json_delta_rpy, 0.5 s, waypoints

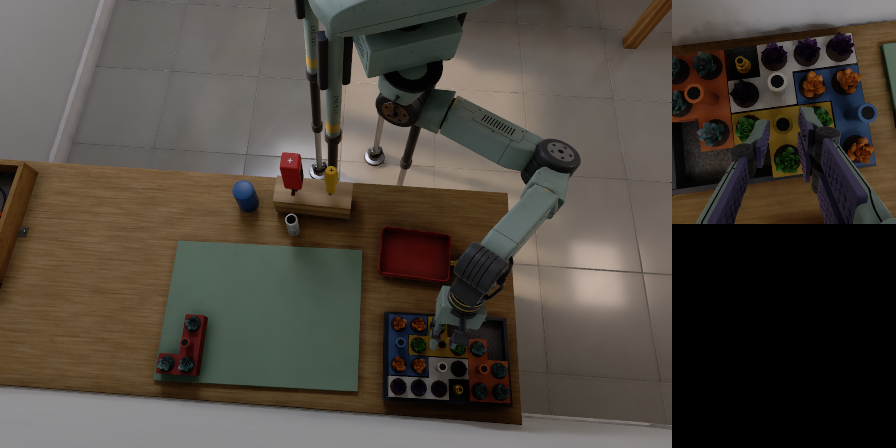R 774 -91 102, 36 -18 -92, -46 -89 0, 28. Base. Camera 805 -344 1085, -33 10 -94, 28 96 1

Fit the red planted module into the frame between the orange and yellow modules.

{"arm": {"position": {"x": -45.6, "y": -81.7, "z": 49.5}, "rotation": {"roll": -0.1, "pitch": -0.2, "yaw": -6.9}, "grip": 0.26}, "base": {"forward": -0.1, "left": 0.0, "turn_left": 0.0}}
